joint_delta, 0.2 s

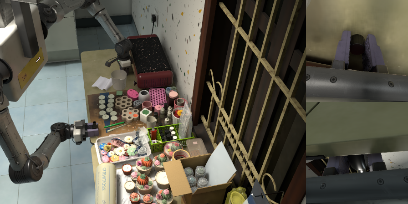R joints 20 16 -98 94 -76 -74 105, 313 58 29, 94 34 0, -34 94 0, 28. L joints 47 82 -94 98 74 -45 57, 319 539 17, 0 0 -100, -56 83 0, 22. Torso joints 128. Base. Camera 792 -1059 1279, -14 73 -67, 98 21 3

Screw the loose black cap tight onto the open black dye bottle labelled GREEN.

R500499500500500500500486 L514526516539501468506487 B500500500
